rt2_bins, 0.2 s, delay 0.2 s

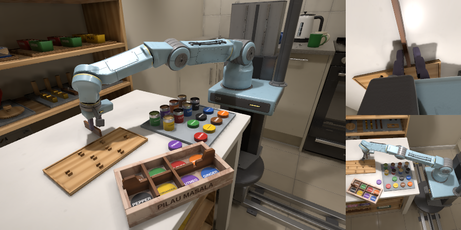R 733 -317 37, -2 -24 -97, -99 12 -1, 19. Base. Camera 1078 299 400, -72 -52 -46, -56 82 -3

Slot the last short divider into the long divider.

0 128 128 128 128 128 128 250 128 128 128
